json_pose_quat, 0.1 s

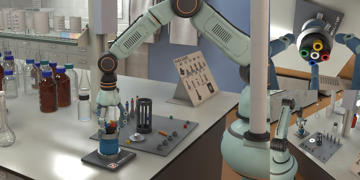R 463 301 946, 1 -1 -100, -97 24 -1, 88, tips 0 -52 146, 45 26 147, -45 26 147. Base. Camera -303 1311 1446, 52 -81 -27, -84 -54 1
{"arm": {"position": [0.463, 0.301, 0.946], "rotation": [0.001, -0.615, 0.788, -0.005], "gripper": 0.088, "thumb": [0.000, -0.052, 0.146], "index": [0.045, 0.026, 0.147], "middle": [-0.045, 0.026, 0.147]}, "base": [0.000, 0.000, 0.000]}

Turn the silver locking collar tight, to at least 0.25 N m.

{"arm": {"position": [0.463, 0.301, 0.923], "rotation": [0.001, -0.615, 0.789, -0.005], "gripper": 0.082, "thumb": [0.000, -0.047, 0.146], "index": [0.041, 0.024, 0.147], "middle": [-0.041, 0.023, 0.147]}}
